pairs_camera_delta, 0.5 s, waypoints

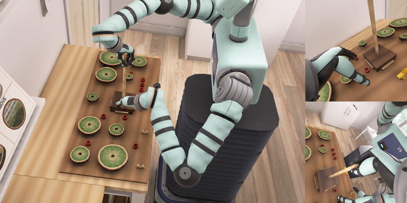R -112 -153 1278, -10 69 72, 87 -29 40, 0, tips 9 33 104, 21 47 106, 4 44 103. L -94 24 1315, -3 37 93, 98 20 -5, 76, tips 12 5 105, 18 -84 106, 4 -83 106. Base. Camera 1083, 10 -69 -72

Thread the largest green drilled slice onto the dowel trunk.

R: position x=+0 y=-2 z=+4 rotation rx=-6.3 ry=+42.7 rz=+44.8 thumb thumb_x=+6 thumb_y=+14 thumb_z=-5 index index_x=-3 index_y=-10 index_z=-4 middle middle_x=+0 middle_y=-4 middle_z=-2 | L: position x=+0 y=-1 z=+0 grip=+1 thumb thumb_x=+0 thumb_y=+0 thumb_z=+0 index index_x=+0 index_y=+0 index_z=+0 middle middle_x=+0 middle_y=+0 middle_z=+0 | base forward=+0 left=+0 turn_left=+0.0
